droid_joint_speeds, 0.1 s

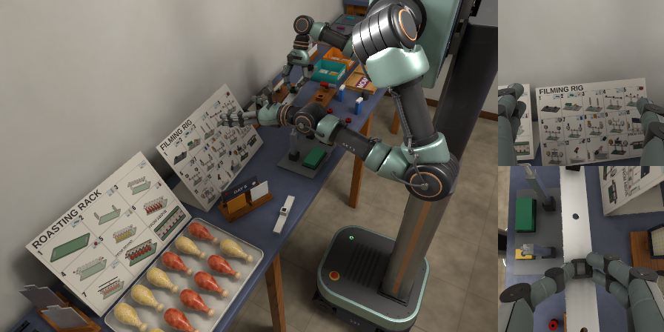R joints 12 6 97 32 -106 11, 476 -172 212, 1 42 -91, 100 -3 -1, 13, tips 0 -15 143, 12 14 145, -12 17 146. L joints -36 10 139 -1 -23 93, 451 238 384, 98 -7 -18, -10 -99 -11, 126, tips 0 75 145, 12 -74 147, -12 -74 147. Torso joints 930. Base. Camera -76 952 1000, 43 -58 -69, -86 -51 -11

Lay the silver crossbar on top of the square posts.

[0.01, -0.01, -0.02, -0.01, 0.00, -0.01, 1.00, 0.000, 0.000, 0.000, 0.000, 0.000, 0.000, 0.000, 0.000, 0.000, 0.02, 0.02, -0.01, -0.02, -0.01, 0.04, 0.00, 0.000, 0.000, 0.000, 0.000, 0.000, 0.000, 0.000, 0.000, 0.000, 0.000, -0.185, 0.205, 0.00]
